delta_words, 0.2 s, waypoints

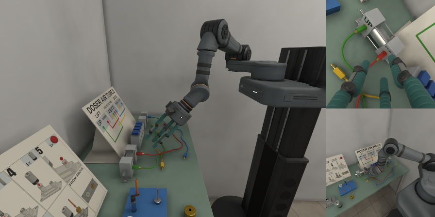R -44 372 614, -67 74 -11, -73 -67 -7, 43. Base. Camera 477, 0 34 94, 100 -1 0

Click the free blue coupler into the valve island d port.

R right 32 down 1 away 13 ccw 10 B500500500
